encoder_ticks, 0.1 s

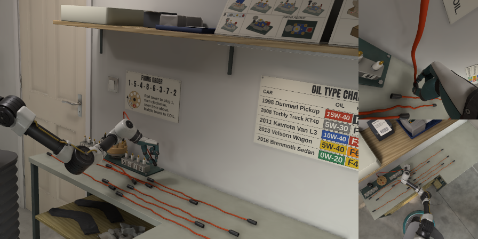R joints 21 48 80 2 -74 42, 462 -670 907, -9 -32 -94, 62 -76 20, 3, tips 15 34 124, 17 59 126, 7 45 63, -10 43 56, -22 42 51. Torso joints 316. Base. Camera -1340 -1064 1595, 96 15 -25, 17 -98 6
2283,2592,2953,2068,1207,2523,3,15,34,124,17,59,126,7,45,63,-10,43,56,-22,42,51,316,0,0,2048

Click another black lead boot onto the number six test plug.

2250,2609,3019,2112,1183,2648,0,17,52,118,19,40,119,7,45,63,-10,43,56,-22,42,51,316,0,0,2048
